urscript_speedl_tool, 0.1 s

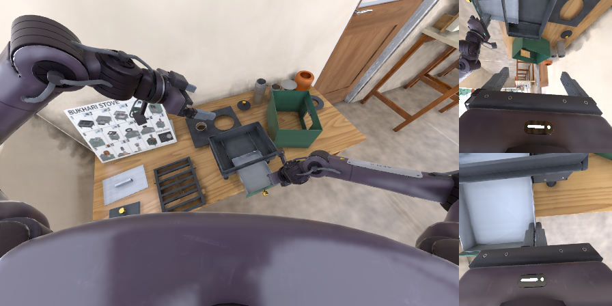R 208 686 267, -12 95 29, 93 0 38, 3. L -84 311 354, 59 67 45, -53 -10 84, 110. Base. Camera 775, 0 87 50, 100 0 0

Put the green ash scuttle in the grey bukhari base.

speedl(in_tool([0.113, 0.001, 0.040, 0.00, 0.00, 0.00]), a=5) # right
rq_move(255) # right
speedl(in_tool([0.001, -0.002, -0.003, 0.00, 0.00, 0.00]), a=5) # left
rq_move(0) # left
set_base([0.000, 0.000, 0.00])
